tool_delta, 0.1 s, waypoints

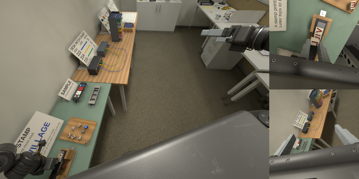R 314 204 419, -46 36 81, 87 37 33, 110. L -455 708 24, -10 99 8, 99 10 -5, 21. Camera 844, 0 80 60, 100 0 0

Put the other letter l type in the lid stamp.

R500500501500500500500 L487505508489492503496
